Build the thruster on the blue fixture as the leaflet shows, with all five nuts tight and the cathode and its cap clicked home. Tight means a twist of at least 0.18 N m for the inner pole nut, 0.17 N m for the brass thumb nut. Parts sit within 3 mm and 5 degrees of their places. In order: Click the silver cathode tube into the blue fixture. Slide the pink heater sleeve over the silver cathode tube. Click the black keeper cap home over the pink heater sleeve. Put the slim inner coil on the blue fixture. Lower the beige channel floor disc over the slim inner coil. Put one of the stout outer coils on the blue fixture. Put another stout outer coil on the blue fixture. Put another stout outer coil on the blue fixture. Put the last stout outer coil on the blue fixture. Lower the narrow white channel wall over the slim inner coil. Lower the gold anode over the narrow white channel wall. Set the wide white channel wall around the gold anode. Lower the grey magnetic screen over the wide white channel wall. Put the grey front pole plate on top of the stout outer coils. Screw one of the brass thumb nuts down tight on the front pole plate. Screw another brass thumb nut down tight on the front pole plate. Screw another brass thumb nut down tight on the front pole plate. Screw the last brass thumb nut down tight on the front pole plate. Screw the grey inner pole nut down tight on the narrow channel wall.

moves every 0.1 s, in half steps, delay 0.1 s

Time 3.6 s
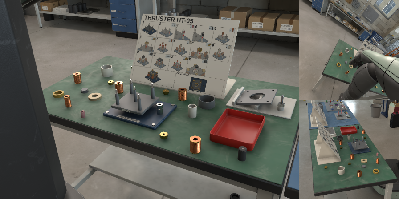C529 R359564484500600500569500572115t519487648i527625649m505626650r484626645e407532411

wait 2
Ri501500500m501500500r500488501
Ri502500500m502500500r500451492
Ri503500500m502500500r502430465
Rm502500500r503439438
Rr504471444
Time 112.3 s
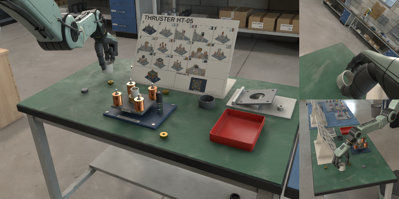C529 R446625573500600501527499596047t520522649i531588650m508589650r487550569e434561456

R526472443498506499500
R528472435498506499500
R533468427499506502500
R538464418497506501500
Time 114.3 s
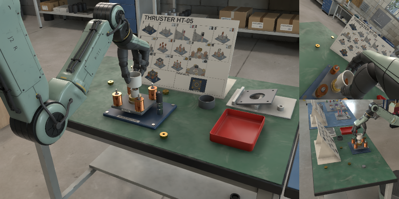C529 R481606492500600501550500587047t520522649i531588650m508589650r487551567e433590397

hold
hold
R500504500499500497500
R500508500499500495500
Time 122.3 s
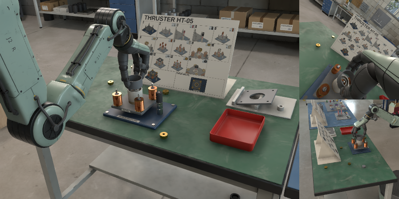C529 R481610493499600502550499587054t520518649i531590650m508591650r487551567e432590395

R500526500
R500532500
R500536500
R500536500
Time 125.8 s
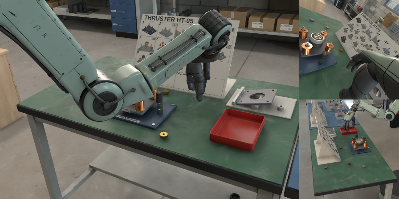C529 R538615471501600497486503599069t519512649i531600650m508599650r487549580e474576407

R579508471496474500500
R572508475496476500500
R567508476497480498500
R562508476498484499500
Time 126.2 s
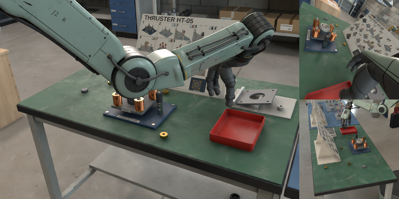C529 R555617464502600494466506594069t519512649i531600650m508599650r487549580e491563409

R541504484498490499500
hold
hold
hold
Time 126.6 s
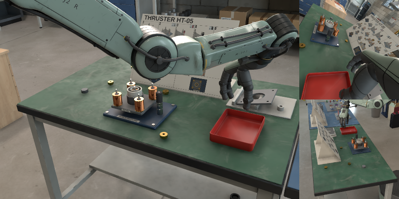C529 R562618461502600494460507591069t519512649i531600650m508599650r487549580e497558410

hold
hold
R503500499 B502500501
R501500498 B510500501
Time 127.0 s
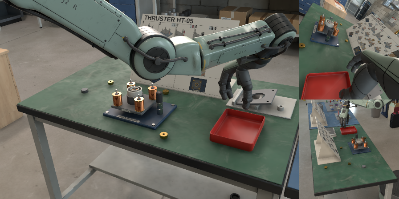C529 R562618462503600494460507591069t519512649i531600650m508599650r487549580e497558410

B522500500
R502504504500500500500 B534500500
B544500500
B550500500
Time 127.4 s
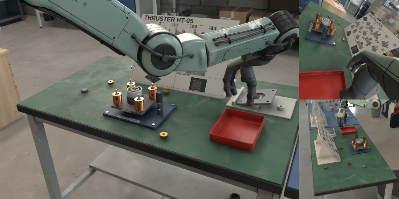C529 R570618469503600494460507592069t519512649i531600650m508599650r487549580e507558420

B553500500
B552500500
B547500499
B539500499
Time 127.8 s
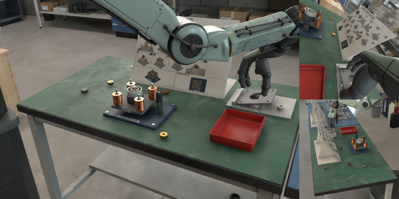C529 R586618486503600494460507591069t519512649i531600650m508599650r487549580e523558436

B529500500
B517500500
hold
hold
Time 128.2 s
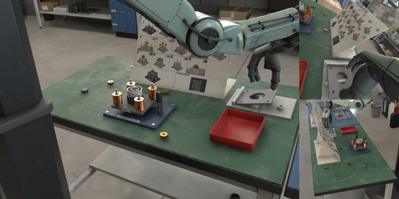C529 R594618494502600493460507592069t519512649i531600650m508599650r487549580e529558442

hold
hold
hold
hold
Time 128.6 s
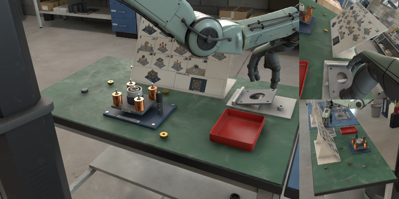C529 R594618493503600494460507592069t519512649i531600650m508599650r487549580e528558441

hold
hold
R499516497500498500500t500503500i500497500m500497500
R499534497500494500500t500507500i500494500m500493500
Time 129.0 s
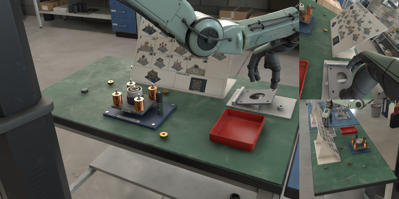C529 R594618493503600494460507591069t519512649i531600650m508599650r487549580e529558441

R499534497t500510500i500491500m500490500
R501524498t500510500i500494500m500495500
R498514499t500503500i500495500m500495500
Rt500503500i500496500m500497500
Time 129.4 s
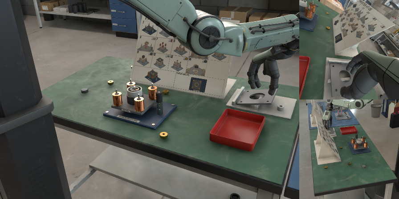C529 R594625492503600494458507590050t519522649i531592650m508591650r487549580e529557441

Ri499497500m500498500
R500500500t501510498i499494499m500495499r500500498
R500502500t500501500i500499500m500499500r499500500
R501510503r500500501
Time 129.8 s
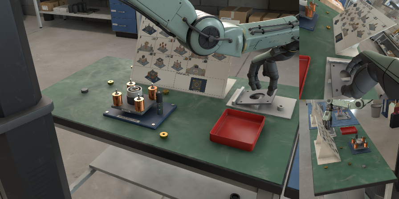C529 R594625492503600494458507590040t520527648i530586650m508586649r487549579e529557441

R500520504r500500501
R500520504m500501500
R501516503
R500514500
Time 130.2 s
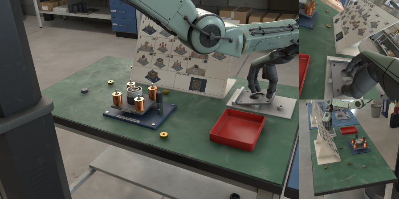C529 R594629493503600494458507590044t519524649i531588650m508587650r487549580e530556442

R500512500
R500510500
R500510500
R500508500t500501500
